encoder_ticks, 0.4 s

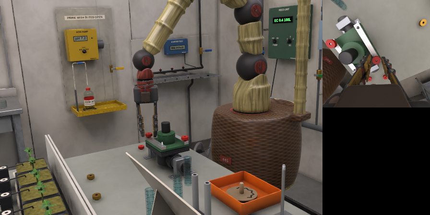R joints 19 4 35 103 0 37 -71, 482 -149 134, -1 1 -100, 79 -61 -1, 34. Torso joints 269. Camera 1183 867 513, -59 -78 -23, -79 61 -5
2259,2098,2449,3224,2052,2471,1240,34,269

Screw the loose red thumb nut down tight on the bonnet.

2258,2099,2449,3223,2051,2473,1009,21,269
